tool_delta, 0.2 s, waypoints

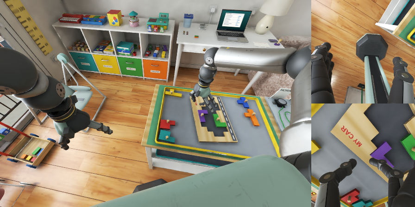R 263 611 490, 6 100 1, 76 -4 -65, 26, tips 0 -23 145, 23 102 129, 0 21 146, -23 103 129. L -248 437 190, 0 100 0, 97 0 25, 126, tips 0 76 145, 23 -74 147, 0 -74 147, -23 -74 147. Base. Camera 693, 0 79 61, 100 0 0

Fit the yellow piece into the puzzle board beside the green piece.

R500438498500503494501t500500500i500500500m500500500r500500500 L500500500500500500500 B500500500
